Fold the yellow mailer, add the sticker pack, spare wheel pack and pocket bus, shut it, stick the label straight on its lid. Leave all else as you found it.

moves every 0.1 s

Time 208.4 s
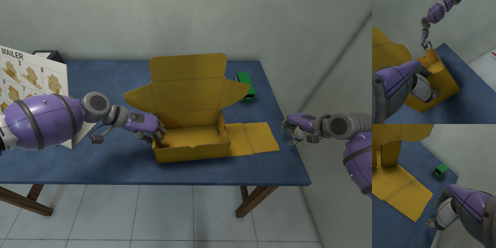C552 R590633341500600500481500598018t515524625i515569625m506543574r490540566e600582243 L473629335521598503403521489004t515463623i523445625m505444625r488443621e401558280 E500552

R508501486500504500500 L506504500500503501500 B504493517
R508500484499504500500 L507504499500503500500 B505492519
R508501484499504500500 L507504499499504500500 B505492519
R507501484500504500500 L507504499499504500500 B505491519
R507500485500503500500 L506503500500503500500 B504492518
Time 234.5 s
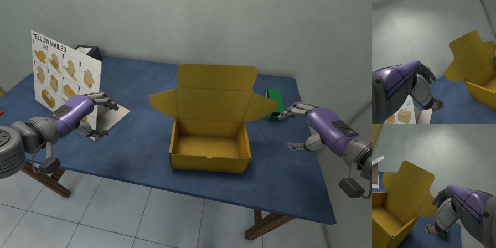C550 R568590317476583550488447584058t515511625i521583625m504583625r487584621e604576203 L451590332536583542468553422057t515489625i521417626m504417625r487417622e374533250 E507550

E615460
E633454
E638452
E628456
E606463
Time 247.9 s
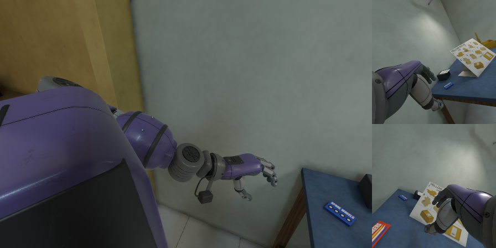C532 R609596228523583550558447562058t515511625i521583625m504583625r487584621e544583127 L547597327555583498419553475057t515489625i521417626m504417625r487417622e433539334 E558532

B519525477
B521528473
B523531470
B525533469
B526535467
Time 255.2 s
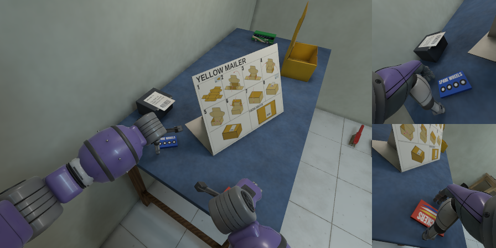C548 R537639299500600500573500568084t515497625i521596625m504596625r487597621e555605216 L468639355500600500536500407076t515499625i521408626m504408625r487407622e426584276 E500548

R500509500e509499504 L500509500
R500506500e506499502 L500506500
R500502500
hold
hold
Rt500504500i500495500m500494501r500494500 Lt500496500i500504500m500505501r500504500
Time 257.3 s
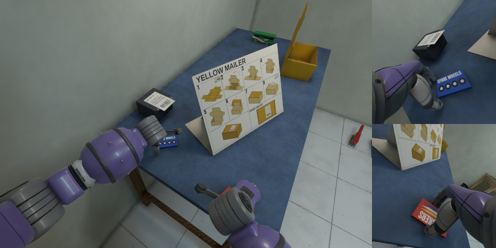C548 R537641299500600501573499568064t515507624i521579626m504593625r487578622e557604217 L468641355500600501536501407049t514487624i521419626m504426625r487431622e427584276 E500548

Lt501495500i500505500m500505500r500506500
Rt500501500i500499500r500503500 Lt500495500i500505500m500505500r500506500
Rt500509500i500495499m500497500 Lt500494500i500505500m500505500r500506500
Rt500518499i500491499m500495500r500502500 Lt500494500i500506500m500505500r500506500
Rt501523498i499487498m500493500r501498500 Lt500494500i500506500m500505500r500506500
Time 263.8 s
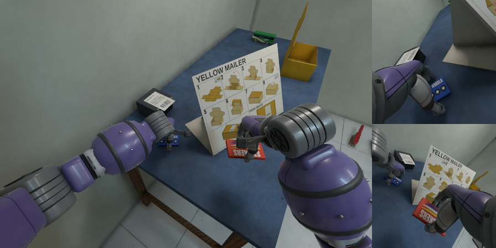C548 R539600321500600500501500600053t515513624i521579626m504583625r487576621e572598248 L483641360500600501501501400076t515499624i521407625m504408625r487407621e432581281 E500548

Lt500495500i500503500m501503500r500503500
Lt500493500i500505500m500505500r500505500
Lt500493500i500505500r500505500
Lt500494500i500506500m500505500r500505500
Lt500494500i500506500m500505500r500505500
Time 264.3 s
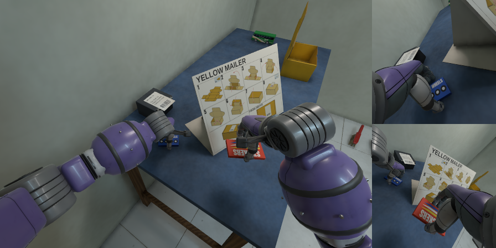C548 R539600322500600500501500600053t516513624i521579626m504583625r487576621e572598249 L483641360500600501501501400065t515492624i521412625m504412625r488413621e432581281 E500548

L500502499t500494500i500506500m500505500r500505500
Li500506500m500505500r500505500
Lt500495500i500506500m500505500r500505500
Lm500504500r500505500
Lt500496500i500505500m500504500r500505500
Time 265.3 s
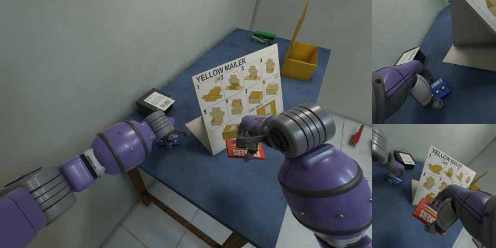C548 R539600322500600500501500600053t516513624i521579626m504583625r487576621e572598248 L483641360500600501501501400049t515487624i521422625m504423625r487423622e432581281 E500548

Li500505500
Li500505500
Li500505500
Lt500498500i500501500
Lt500490499i500505499m500502500r500501500
Lt501482498i500509499m500504500r500502500
Lt501478497i499514498m500506499r500503500
Lt501480497r500504499
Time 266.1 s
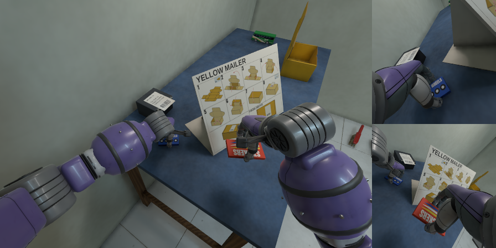C548 R539600322500600500501500600053t516513624i521579626m504583625r487576621e572598249 L483641360500600501501501400045t516483624i521423626m504423625r487423622e432581281 E500548

Lt501479496i499517497m501508498
hold
Li500516497
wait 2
L500487499
L500471499
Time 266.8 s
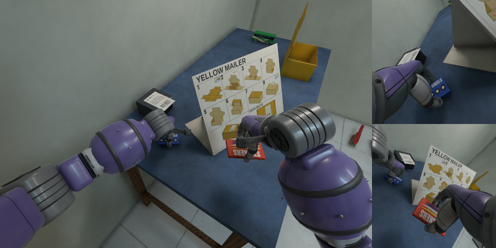C548 R539600321500600500501500600053t516513624i521579626m504583625r487576621e572598248 L483637360500600500501500400044t516483624i521424626m504424625r487424621e431581281 E500548

L500461500
L499463497
L491467487
L482473475e469494491
L477477467e464494485
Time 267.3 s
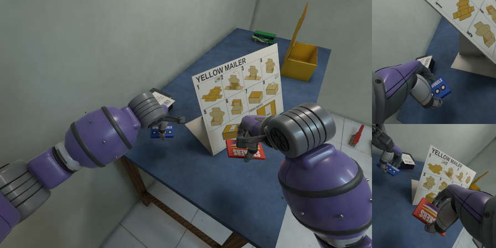C548 R539600322500600500501500600053t516513624i521579626m504583625r487576621e572598248 L479621354500600501501501400044t516483624i521424626m504424625r487424621e421577280 E500548

L476479465e465494482
L475479464499501500500
L475479464
L475479464
L475479464
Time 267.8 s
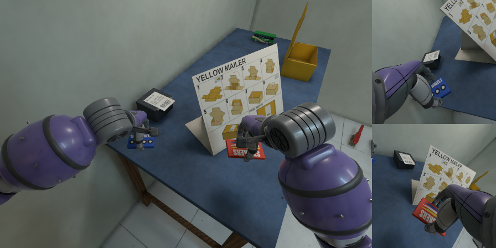C548 R539601322500600500501500600053t516513624i521579626m504583625r487576621e572598248 L464607333500600501500501400044t516483624i521424626m504424625r487424621e403573270 E500548

L475478464
L478480466
L486488479
L495496492
hold
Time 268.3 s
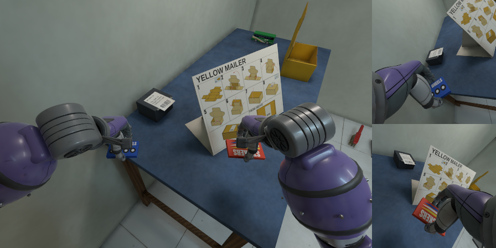C548 R539601322500600500501500600053t516513624i521579626m504583625r487576621e572598248 L457601321500600500500500400044t516483624i521424626m504424625r487424621e391567261 E500548

L500500501
hold
B498497502
B494493506
B491489511
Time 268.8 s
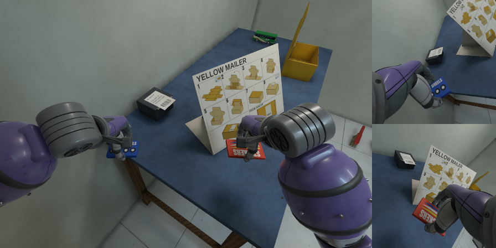C548 R539601321500600500501500600053t516513624i521579626m504583625r487576621e572598248 L457601322500600500500500400044t516483624i521424626m504424625r487424621e391567262 E500548

Lt499478495m500507499r501502500 B487484515
B483479519
B480475522
L501500499 B478472525
B476469528
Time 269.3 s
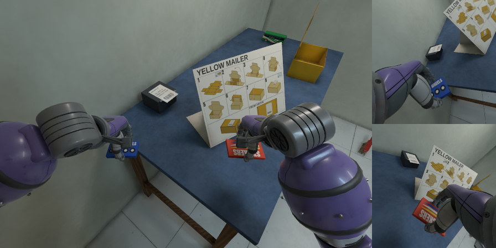C548 R539601322500600500501500600053t516513624i521579626m504583625r487576621e571598249 L457601322500600500500500400044t514483624i521425626m504424625r488424621e390567263 E500548

Lt502478495i500514497 B474467530
B473465532
B471463534
B470462534
B470461534
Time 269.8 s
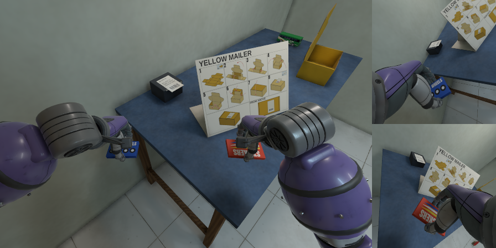C548 R539601322500600500501500600053t516513624i521579626m504583625r487576621e571598249 L456601322500600500500500400044t515484624i522425625m504424625r488424621e390567264 E500548

Rt501521497r500501500 B471462534
B472464533
B473465532
Rt503521497r500499500 B475468529
B477471527
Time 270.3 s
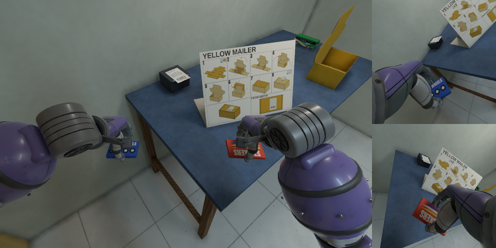C548 R539601322500600500501500600053t514513624i521579626m504583625r487576621e571598249 L456601322500600500500500400044t515484624i522425625m504424625r488424621e390567264 E500548

B480475523
Lt503478495i499514497 B482478520
B485481517
B489486512
B493491508
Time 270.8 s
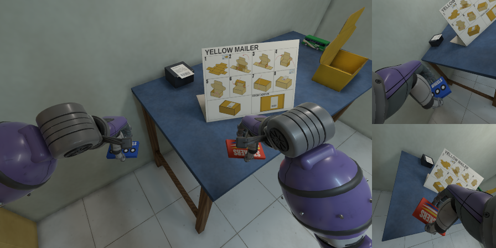C548 R539601322500600500501500600053t515513624i521579626m504583625r487576621e572598249 L456601322500600500500500400044t516484624i521425625m504425625r488425621e391567262 E500548

R499500501500499500500 B497496504
B499498502
R499500501500500500500 B499497503
B499494505
R501500499 B499490508
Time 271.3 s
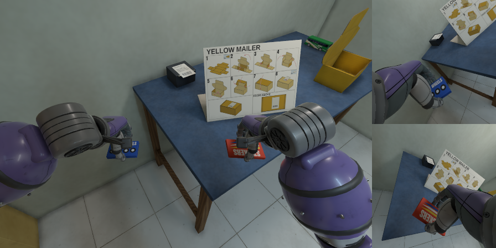C548 R539600322500600500500500600053t515513624i521579626m504583625r487576621e572598248 L457601322500600500500500400044t517484624i521425625m504425625r488425621e391567261 E500548

B498486511
B497483513
B497481515
B497478517
Lt500478496m500506498r499502500 B497475519
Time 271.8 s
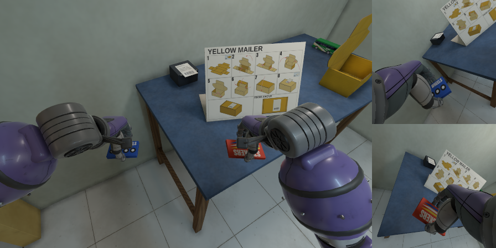C548 R539600322500600500500500600053t515513624i521579626m504583625r487576621e572598248 L457601322500600500500500400044t517484624i521425625m504425625r488425621e391567262 E500548

Rt504521497 B497473521
B496470524
B496468525
B496467526
B496465528
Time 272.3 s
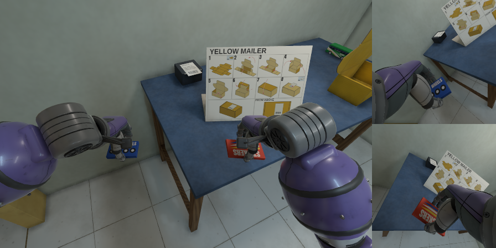C548 R539600322500600500500500600053t516513624i521579626m504583625r488575621e571598248 L456601322500600500500500400044t516484624i521425625m504425625r487425622e390567262 E500548

B495464529
B495463529
B495461530
B496460531
B496461531
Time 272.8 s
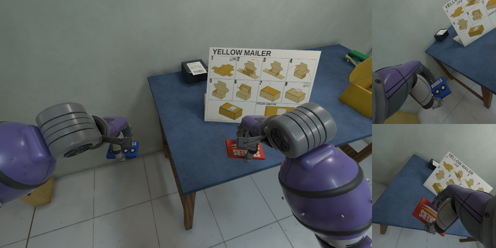C548 R539600322500600500500500600053t516513624i521579626m504583625r488575621e571598248 L456601322500600500500500400044t516484624i521425625m504425625r487425622e390567263 E500548

Rt502520497 B495462530
B495462530
B495462530
B496462530
B496464528
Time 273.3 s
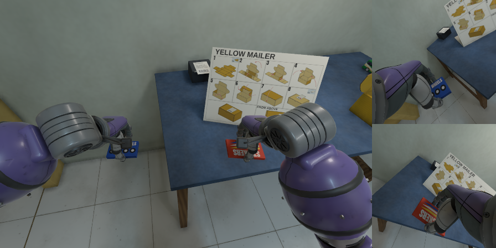C548 R539600322500600500500500600053t516513624i521579626m504583625r488575621e572598249 L456601322500600500500500400044t516484624i521425625m504425625r487425622e391567261 E500548

B496465527
B496467526
B496470524
B496471523
B496473522
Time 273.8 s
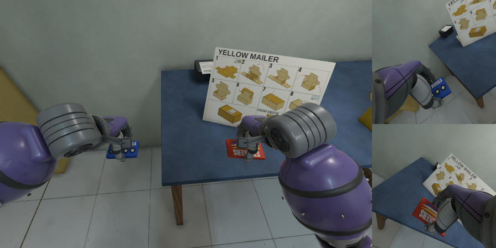C548 R539601322500600500500500600053t516513624i521579626m504583625r488575621e571598248 L456601322500600500500500400044t516484624i521425625m504425625r487425622e390567262 E500548

B497475520
B497478518
B497481514
B498484512
B499488510
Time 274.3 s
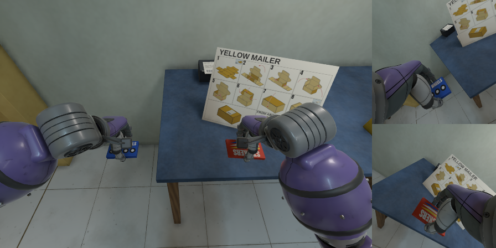C548 R539600322500600500500500600053t516513624i521579626m504583625r488575621e572598248 L456601322500600500500500400044t516484624i521425625m504425625r487425622e391567262 E500548

B499491508
B499493505
hold
hold
B500499500
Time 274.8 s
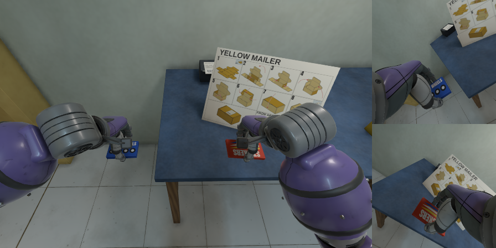C548 R539601322500600500500500600053t516513624i521579626m504583625r488575621e572598248 L456601322500600500500500400044t516484624i521425625m504425625r487425622e391567261 E500548

Lt500477495r501503500 B500497501
B500495501
B500493501
B500492501
B500491501
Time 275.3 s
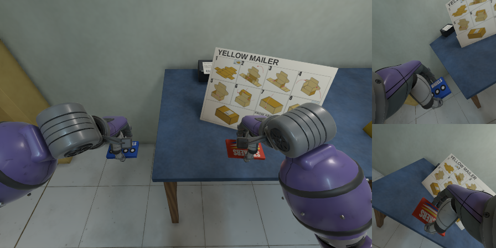C548 R539601322500600500500500600053t516513624i521579626m504583625r488575621e572598248 L456601322500600500500500400044t515484624i521425625m504425625r488425622e391567261 E500548

Rt501520497 B500490501
B500488501
B501487501
B501485501
B500483501
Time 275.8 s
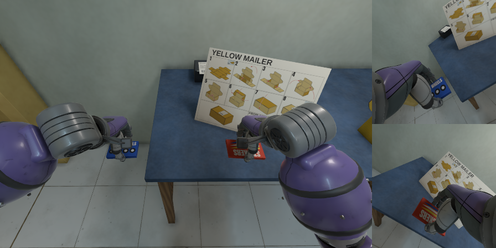C548 R539601321500600500500500600053t515513624i521579626m504583625r487576621e572598248 L457601322500600500500500400044t515484624i521425625m504425625r488425622e391567261 E500548

B500482502
B501481502
B501480502
B500479502
B500478502
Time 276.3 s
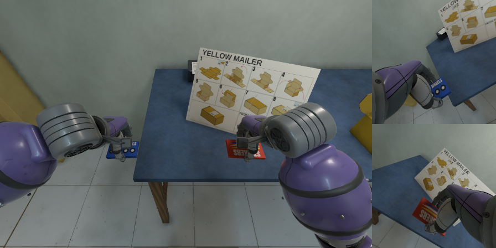C548 R539601321500600500500500600053t515513624i521579626m504583625r487576621e571598248 L456601322500600500500500400044t515484624i521425625m504425625r488425622e390567261 E500548

B501477502
B501475502
B501473503
B501473503
B501472503
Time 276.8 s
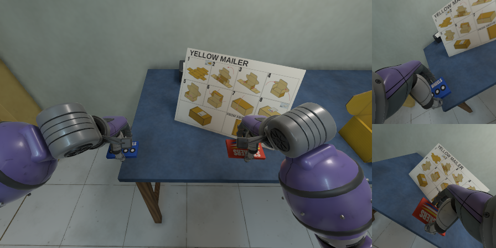C548 R539601322500600500500500600053t515513624i521579626m504583625r487576621e571598248 L456601322500600500500500400044t515484624i521425625m504425625r488425622e390567261 E500548

B501471503
B501469503
B501468503
B501467503
B501467503
